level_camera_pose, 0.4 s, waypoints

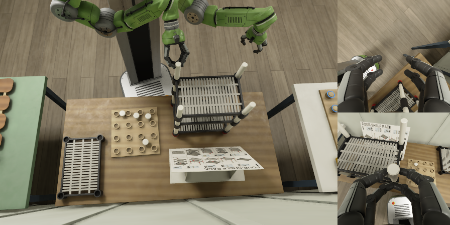R 52 826 519, 17 75 -64, -97 0 -26, 18, tips 18 -17 145, 18 17 145, -18 4 143, -18 -6 143. L 459 950 721, 18 96 20, 74 0 -67, 52, tips 18 34 147, 18 -34 146, -18 -34 146, -18 34 147. Base. Camera 1266, 2 94 33, 100 -2 0
R513706380517575436403500474018t500500500i500500500m500500500r500500500 L615737430518596520574500433052t500500500i500500500m500500500r500500500 B500500500

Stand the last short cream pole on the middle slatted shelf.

R513712380516575436403500475003t500524488i499465481m500473483r500527483 Lt500500499
